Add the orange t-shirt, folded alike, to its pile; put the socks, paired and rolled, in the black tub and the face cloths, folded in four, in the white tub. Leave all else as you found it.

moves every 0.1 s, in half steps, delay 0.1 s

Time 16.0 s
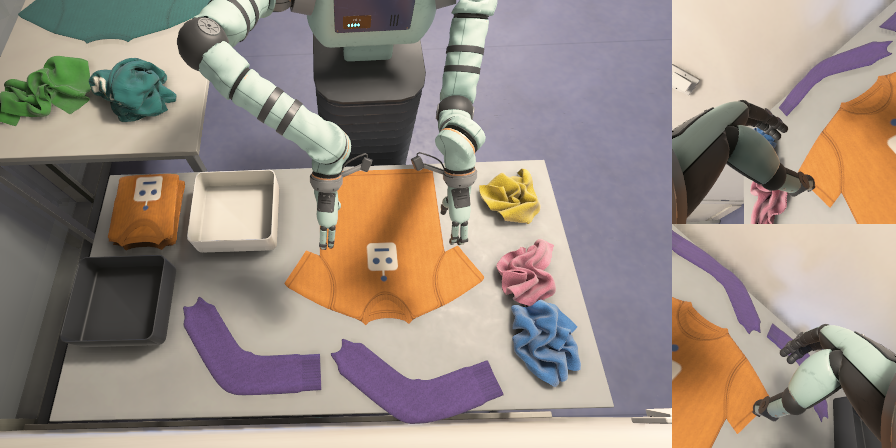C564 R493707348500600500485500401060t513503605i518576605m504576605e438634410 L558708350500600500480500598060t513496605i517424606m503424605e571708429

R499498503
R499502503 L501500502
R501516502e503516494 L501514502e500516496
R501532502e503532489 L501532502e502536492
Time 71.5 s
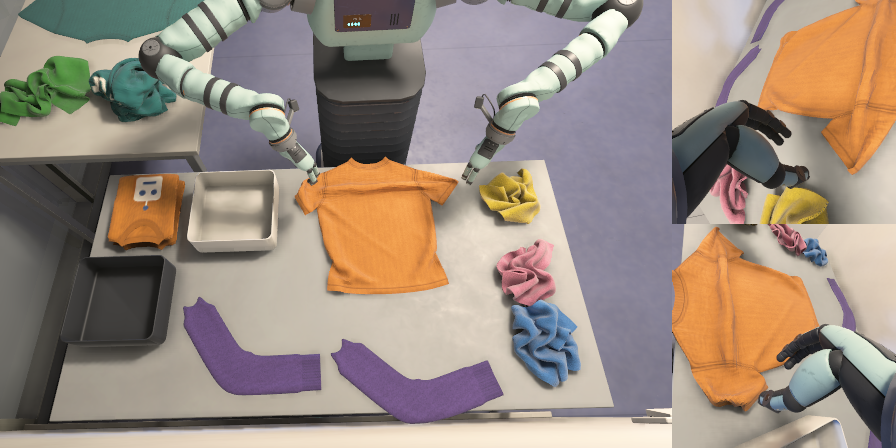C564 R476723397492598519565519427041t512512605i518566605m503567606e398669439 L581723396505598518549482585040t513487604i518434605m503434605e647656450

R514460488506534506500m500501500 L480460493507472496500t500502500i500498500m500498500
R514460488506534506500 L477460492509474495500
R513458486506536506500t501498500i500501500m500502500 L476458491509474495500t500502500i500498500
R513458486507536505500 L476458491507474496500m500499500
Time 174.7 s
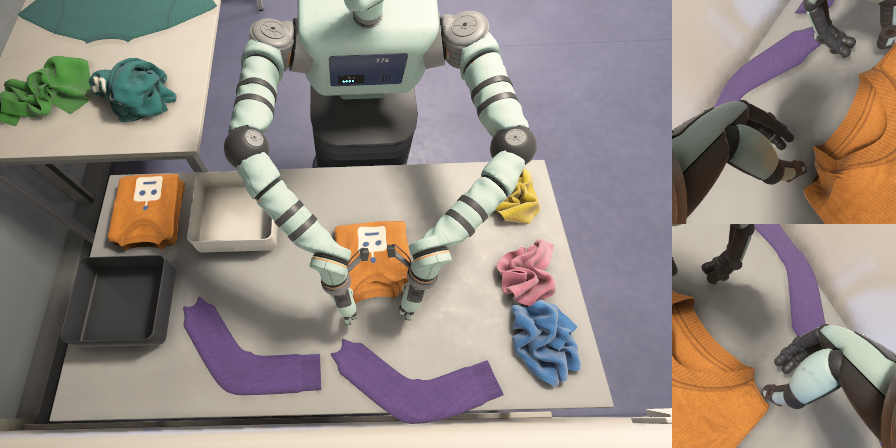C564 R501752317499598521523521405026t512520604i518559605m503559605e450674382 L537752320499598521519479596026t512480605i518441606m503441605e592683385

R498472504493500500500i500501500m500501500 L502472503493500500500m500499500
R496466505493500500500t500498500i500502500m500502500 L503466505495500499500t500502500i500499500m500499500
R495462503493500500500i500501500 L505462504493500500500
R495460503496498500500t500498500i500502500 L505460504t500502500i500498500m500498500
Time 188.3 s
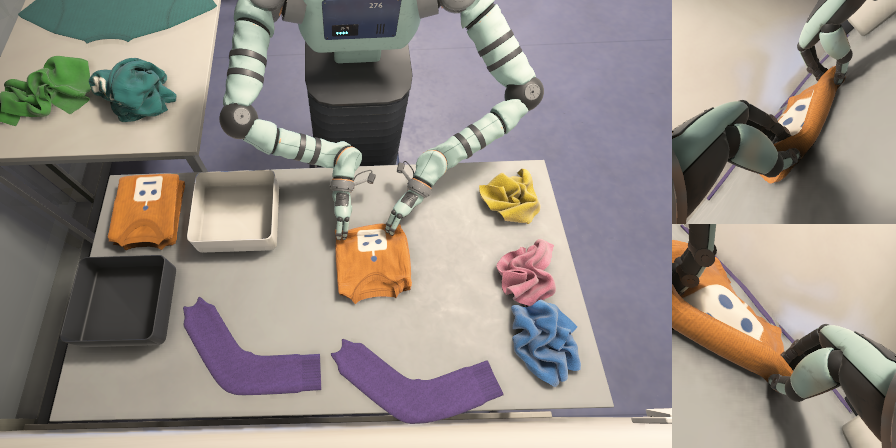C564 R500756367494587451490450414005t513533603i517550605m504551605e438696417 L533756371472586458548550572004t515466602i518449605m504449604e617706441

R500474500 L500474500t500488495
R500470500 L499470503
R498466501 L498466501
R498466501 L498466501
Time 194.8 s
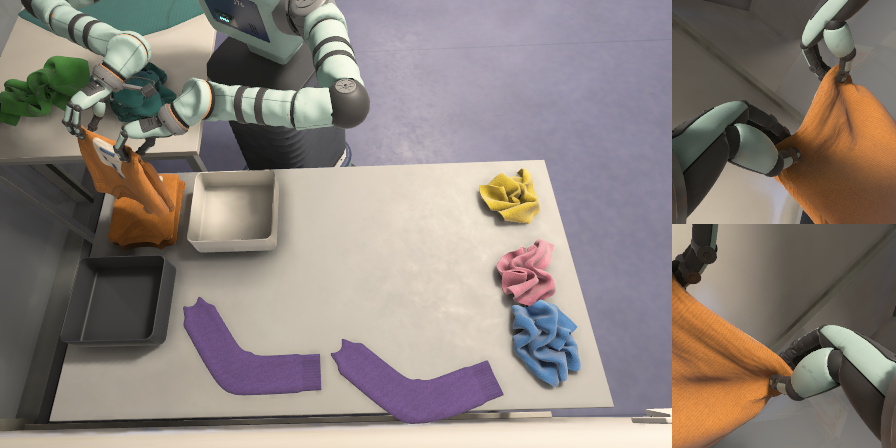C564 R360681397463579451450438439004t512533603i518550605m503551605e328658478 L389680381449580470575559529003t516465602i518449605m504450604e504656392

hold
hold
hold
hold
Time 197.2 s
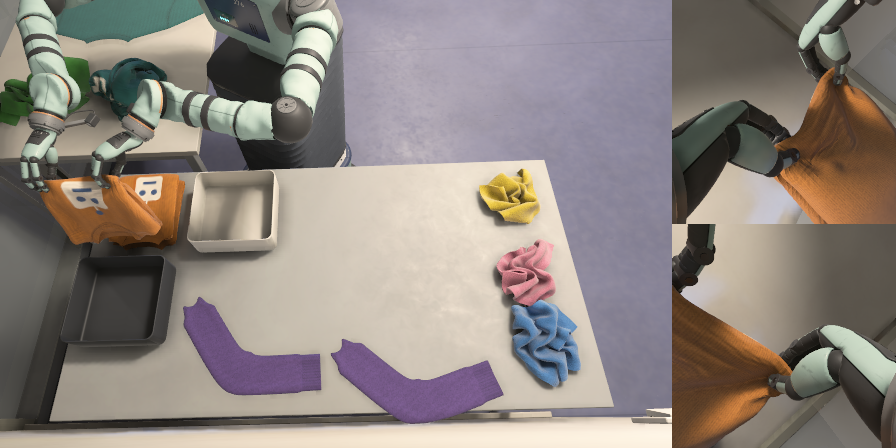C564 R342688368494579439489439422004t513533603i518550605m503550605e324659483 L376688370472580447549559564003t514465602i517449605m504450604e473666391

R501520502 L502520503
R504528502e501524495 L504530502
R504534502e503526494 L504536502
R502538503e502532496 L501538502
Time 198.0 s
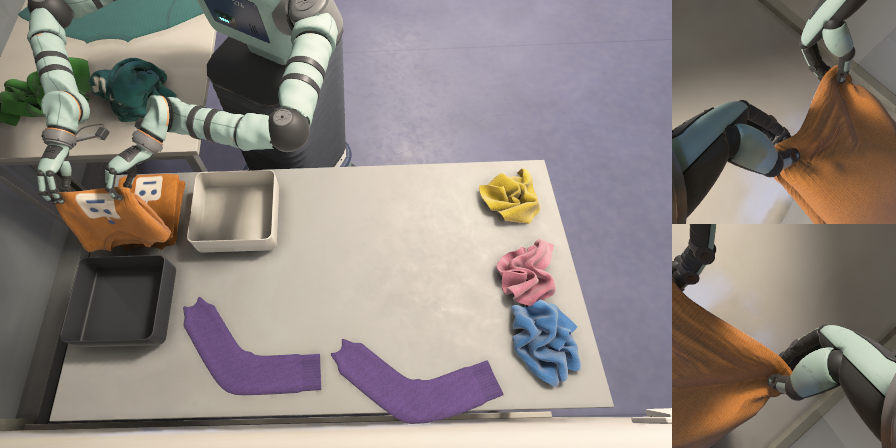C564 R342700368494579439489439422004t513533603i518550605m503550605e324668483 L376700370472580447548559564003t514465602i517449605m504450604e473673392

hold
hold
hold
R503496501 L500496500
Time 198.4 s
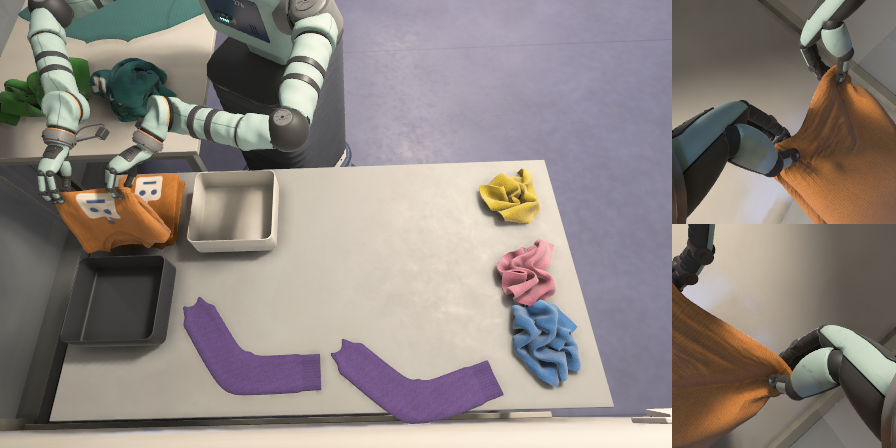C564 R342700368494579439489439422004t513533603i518550605m503550605e324668483 L376700370472580447548559564003t514465602i517449605m504450604e473673392

R502496499
hold
hold
hold
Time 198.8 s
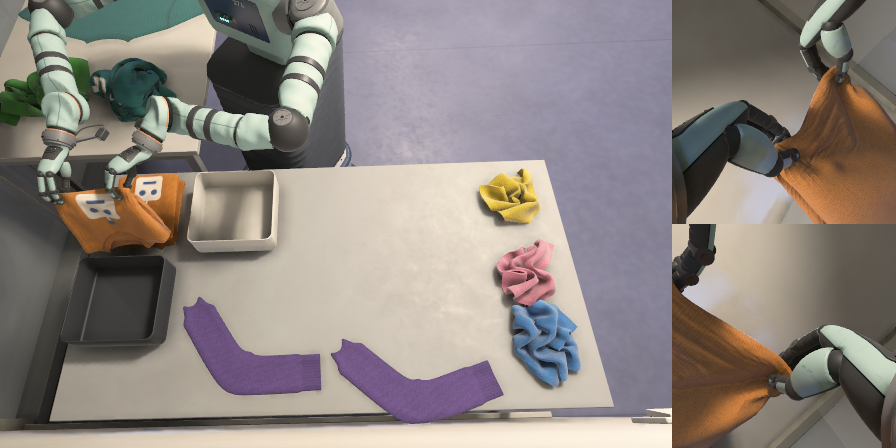C564 R342700367494579439489439422004t513533603i518550605m503550605e324668482 L376700370472580447548559564003t514465602i517449605m504450604e473673392

hold
hold
hold
hold
R503500494 L502502492
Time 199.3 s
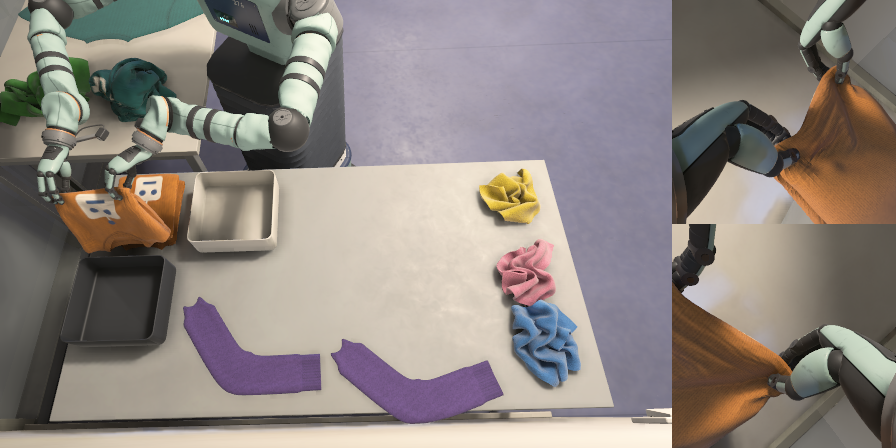C564 R342700367494579439489439422004t513533603i518550605m503550605e324668482 L376700370472580447548559564003t514465602i517449605m504450604e473673392

R504504484 L503506482
R505506481 L505508481
R505508485 L506508487
R503508494 L505508493
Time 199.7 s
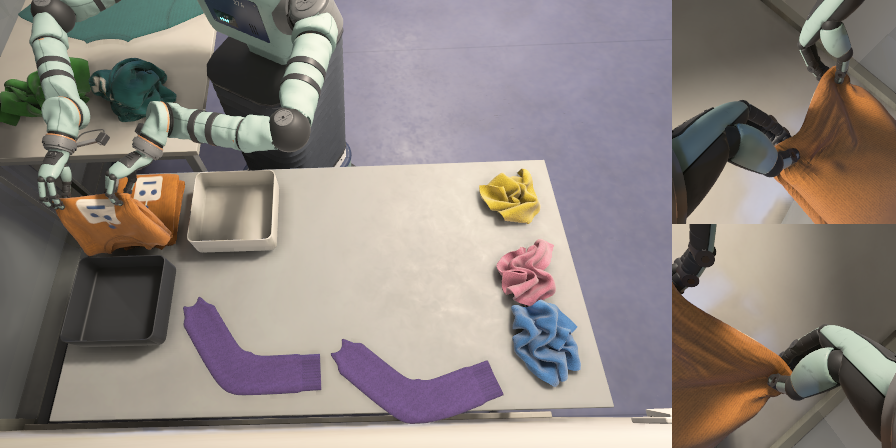C564 R343702364494579439489439422004t513533603i518550605m503550605e326669480 L376702367472580447548559564003t514465602i517449605m504450604e473674392

R502508499 L502508499
R501510506 L501508506e494502501
R501512513 L501510511e494502501
R500512521 L500512521502500499500
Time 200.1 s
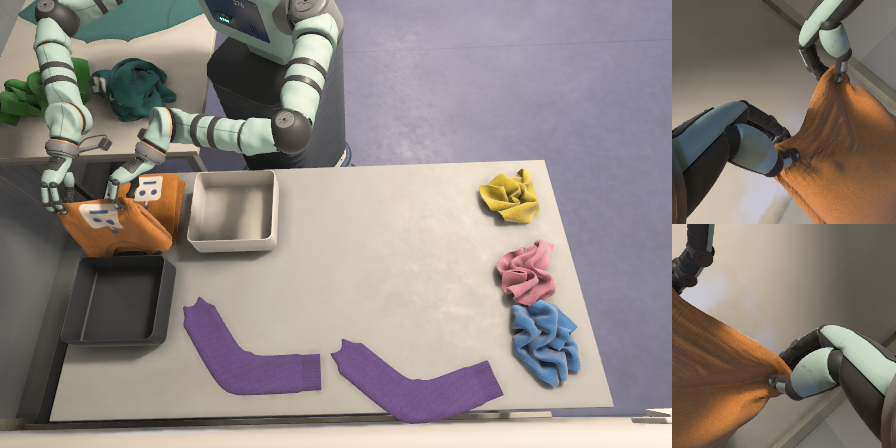C564 R343705364494579439489439422004t513533603i518550605m503550605e326672479 L376705366472580447548560564003t514465602i517449605m504450604e474675392

R500512528502498499500 L501514530
R502512536503498501500 L499512535503500501500
R501512538 L500514539
R501516541502500499500 L501516541
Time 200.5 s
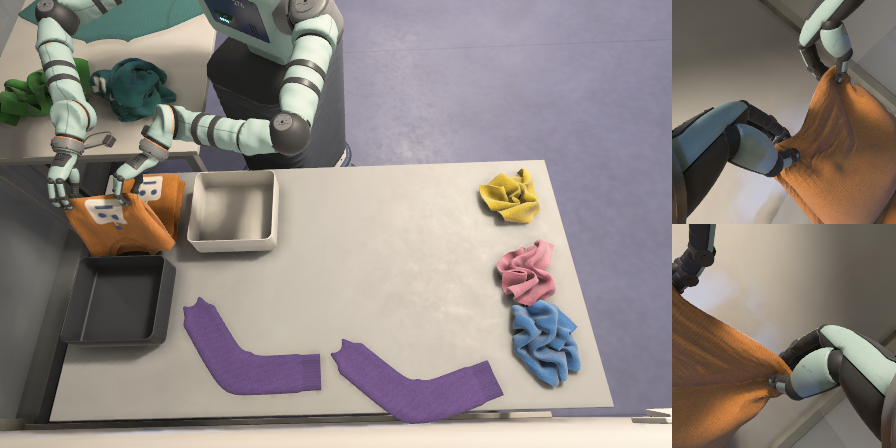C564 R343708370494580440490440421004t513533603i518550605m503550605e323675485 L376709372472581448548558565003t514465602i517449605m504450604e472679392

R499518542502500499500 L501516541503500501500
R501518541503500501500e487506526 L501518541e486518508
R501518538e490504522 L500518539e486516508
R500520537503500501500 L502520536502500499500
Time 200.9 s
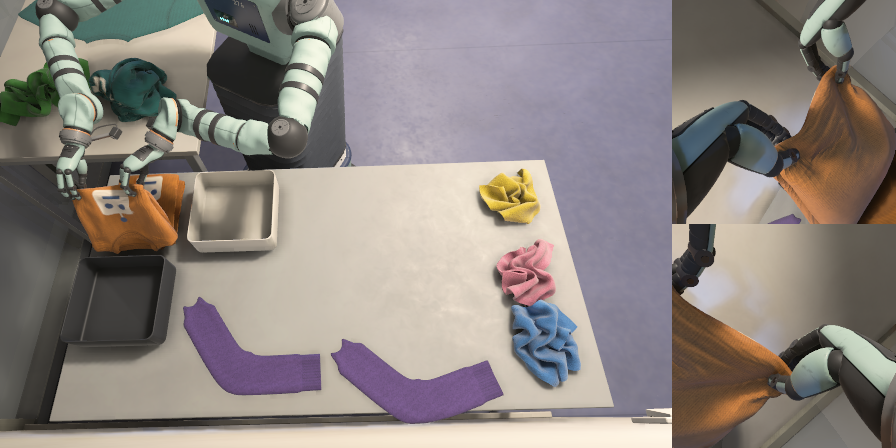C564 R343713379494581441490441420004t513533603i518550605m503550605e319676492 L376713381472582449548558566003t514465602i517449605m504450604e470683394

R501524534504500500500 L501524534504500500500
R500524532 L501524534504500500500
R501528534504500500500 L501526534504498500500
R501528534 L501530534
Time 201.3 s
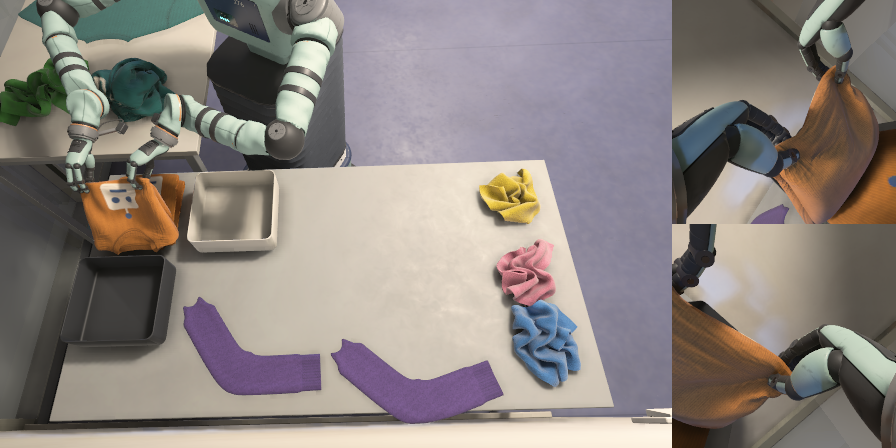C564 R342718385494582443490443419004t513533603i518550605m503550605e318679496 L376718387472583451548556567003t514466602i517449605m504450604e468687396

R501530534503500501500 L501532534503500501500e490522510
R500532532504500500500 L501530534504500500500
R502530531504500500500 L502530531504500500500
R503530529504500500500 L503530529
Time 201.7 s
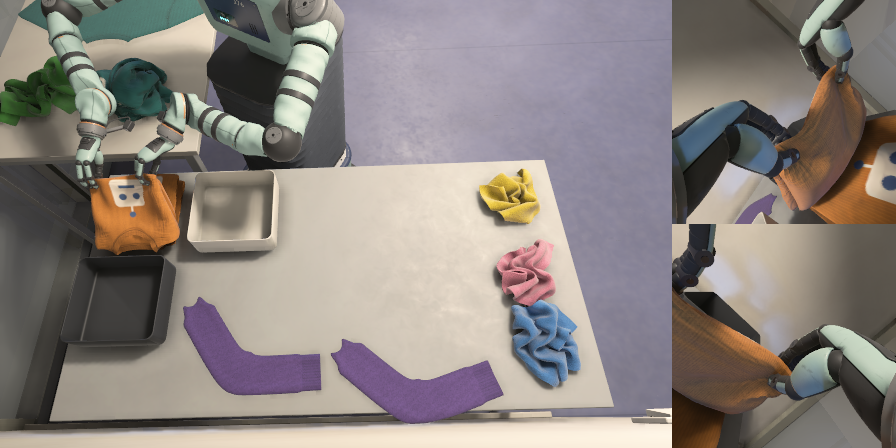C564 R342726393494584446490445417004t513533603i518550605m503550605e316683502 L375726396473584454548554570003t514466602i517449605m504450604e466695399

R502530527 L502528527503500501500
R501528525504500500500 L501528525504500500500
R501526525 L502528524504500500500e493514508
R501526522503500501500e499506510 L502526524
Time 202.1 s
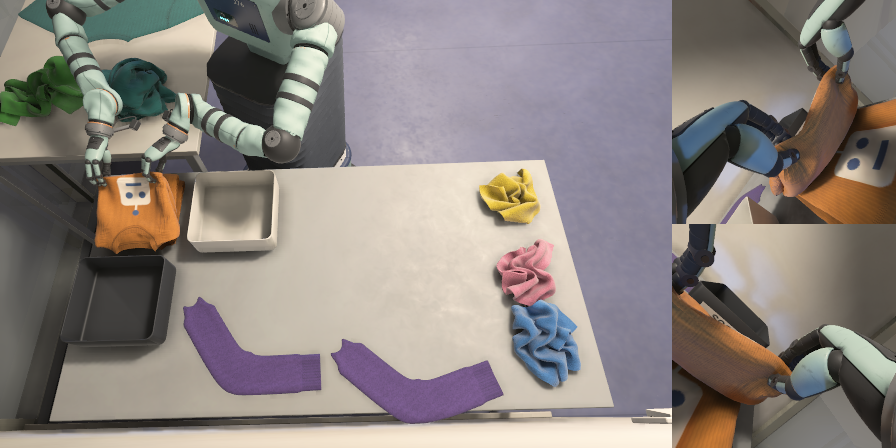C564 R342733399495585448489448415004t513533603i518550605m503550605e316687506 L375734401473586456548552571003t514466602i517449605m504450604e464700402

R502526520505498501500e500506507 L501526522504500500500
R503526521e501510509 L500526521
R503526521503500501500e501512509 L502528520504500500500
R501526518504500500500 L502526520
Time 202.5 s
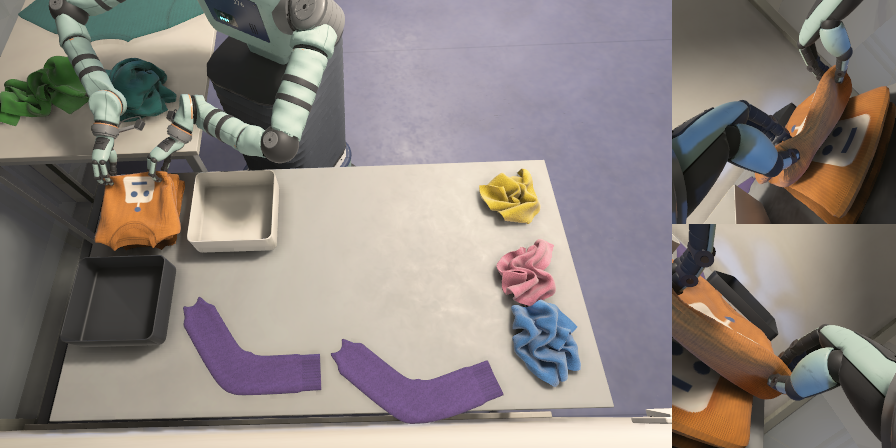C564 R342740404494587450490450414004t513533603i518550605m503550605e316689509 L375740406473587458548550572004t514466602i517449605m504450604e463704405

R501526518504500500500 L501526518504502502500
R502526515503500501500 L502526515505500501500
R503524514503500501500 L503522514
R503512510 L503514510
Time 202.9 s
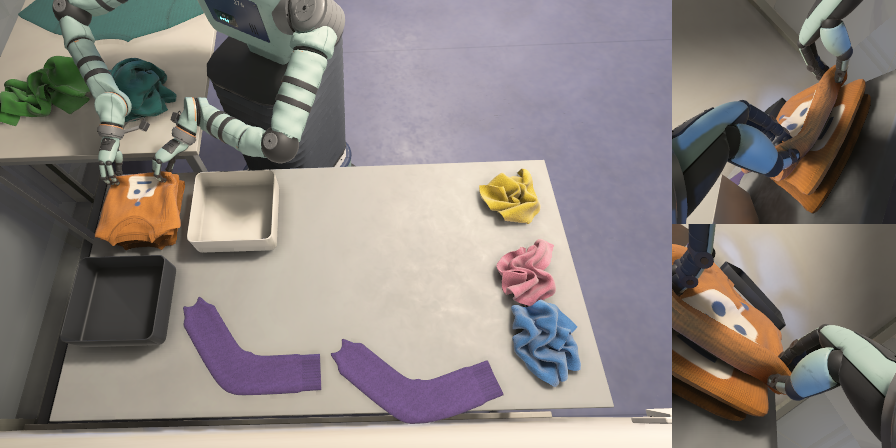C564 R342747407494588453490452413004t513533604i518550605m503550605e316692511 L375747410472588461548548574004t514466603i517449605m504450604e463708407

R502504503 Lm500505499
hold
hold
hold
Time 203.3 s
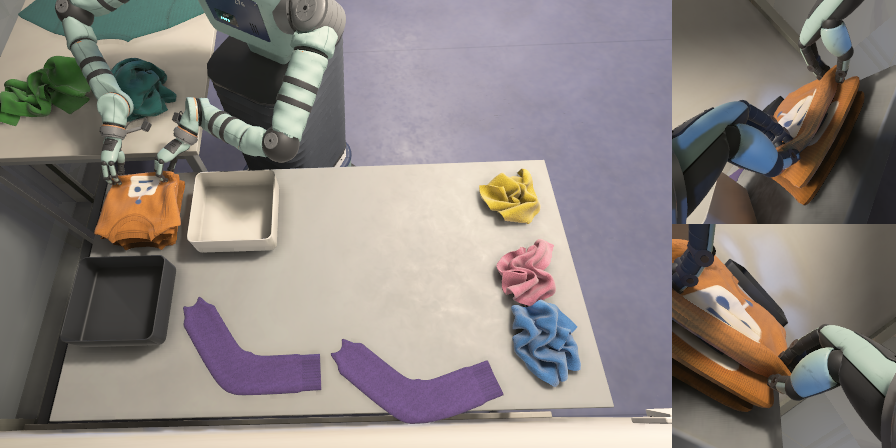C564 R342747408494588453490452413005t513532604i518550605m503550605e316692511 L375747410472587460547548573004t514466603i517449605m504449604e463708407

hold
R502500503 L502500503
R501498506t501514494i499489496 L501498506
R501496506t501510496i499492497m500496498 L501496506t500492497i500508498m500504499
R502494508t500501499i500498499m501500500 L502496508t499502500i500502499m500499500
R501494509t499492501i500505501m500506501 L501494509t498510502i500496501m500495501
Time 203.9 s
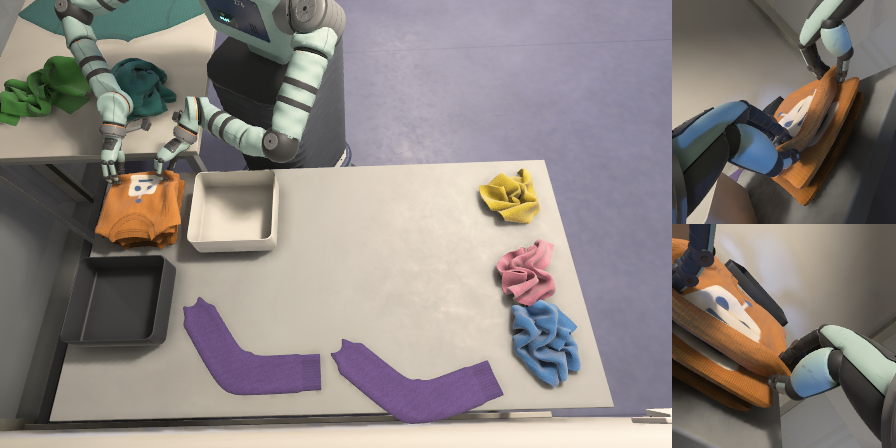C564 R342747409494588453490453413005t513532604i517550605m503550605e316691512 L375747411472588461548548574004t514467603i517449605m503449604e462709408

R501492509503500501500t499494501i500503501m500503501 L501492509503500501500i500497501m500497501
R501492509t500488500i500509500m500508500 L501492511504500500500t499513502i501492501m500492501e496492498
R501492511503500501500t500495500i500504500m500502500 L503492510t499509501i501496500m500496500
R501492511t500493500i500507500m500506500 L502492508503500501500t500514500i500493500m500492500
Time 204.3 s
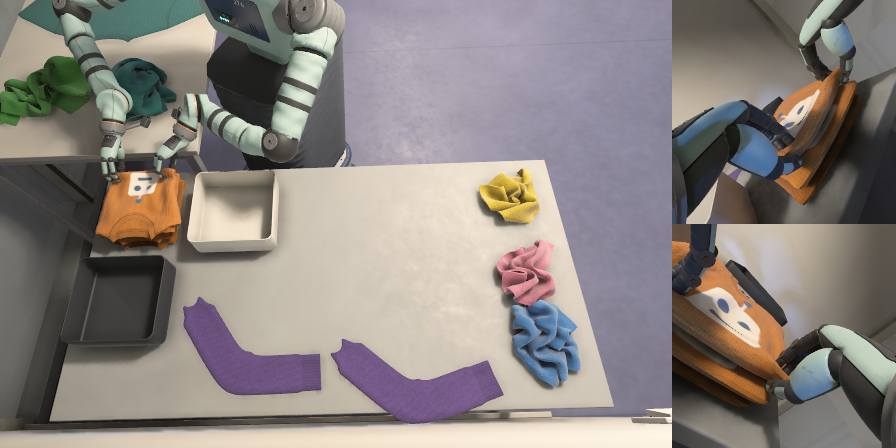C564 R342746411494589454491454412020t513523604i518556605m503556605e315689513 L375746413472588463548547575020t513476605i518444606m503443606e462708408

R502490508502500499500t500498500i500501500m500501500 L502492508t500506500i500500499m500500499
R502490508504500500500t500493500i500506500m500507500 L501490511t500505500i500495500m500496500
R502488508t500498500i500501500m500502500 L501490511503502501500t500499500i500498500m500499500
R502484508504500500500t500494500i500506500m500507500 L502486508504502500500t500504500i500492500m500493500
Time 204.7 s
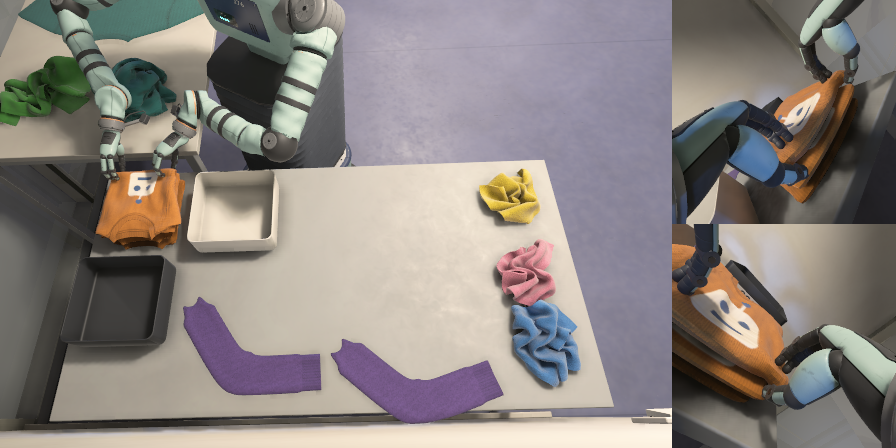C564 R342745412494590456490456411027t512519604i518560605m503559605e314688514 L375745415472589464548546575032t512485605i518441605m503440605e462709409

R504480507507500500500t500498500i500501500m500502500 L503480505507500500500t501500500i500498500m500498500
R503476505510500501500t500493500i500507500m500506500 L502474503510498501500t500505500i500494500m500494500
R503470505510500501500t500498500i500502500m500501500 L502470503510500501500t500501500i500499500m500498500
R503466505509500499500t500494500i500506500m500505500 L503466505509500499500t500505500i500495500m500495500
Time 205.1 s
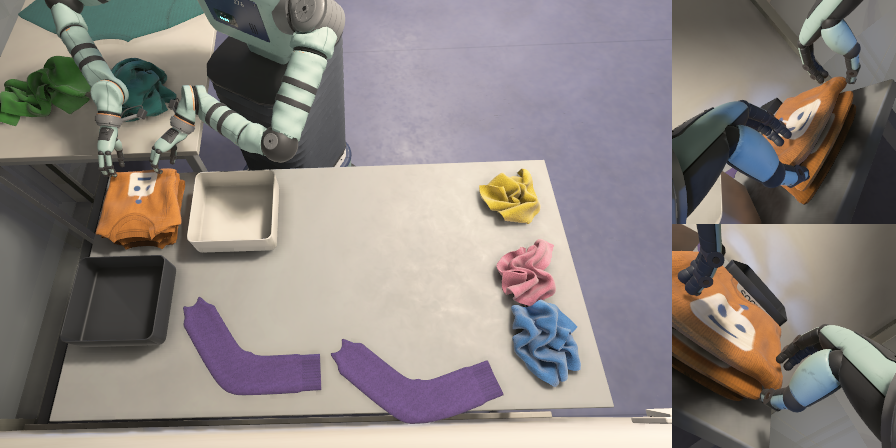C564 R342741414494592461490461408039t512513604i518565606m503566606e313680513 L375740416472591470548541578040t513487605i518434605m503434605e462708408

R502466503509500499500 L503466505509500499500e498488492
R502478503 L502478503
R501490502
hold
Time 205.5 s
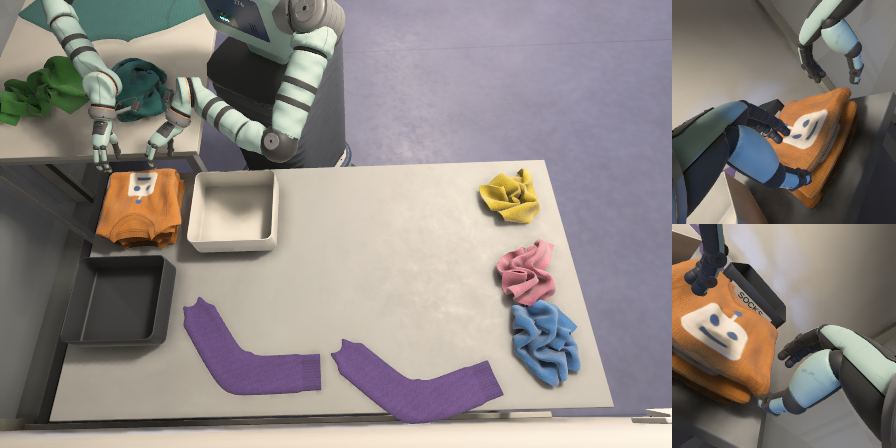C564 R342736415494594466490465407047t512509604i518569606m503569606e312675512 L375735417472592474548537580047t513491605i518431605m503431605e462707407

hold
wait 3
R504498500
hold
hold
